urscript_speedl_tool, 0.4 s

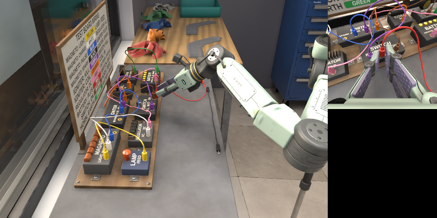R -14 489 914, -73 61 31, 40 1 91, 11. Base. Camera 594, -1 52 85, 100 2 0

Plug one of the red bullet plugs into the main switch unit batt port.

speedl(in_tool([-0.005, 0.011, 0.053, 0.01, 0.09, -0.10]), a=5)
rq_move(255)
set_base([0.000, 0.000, 0.000])
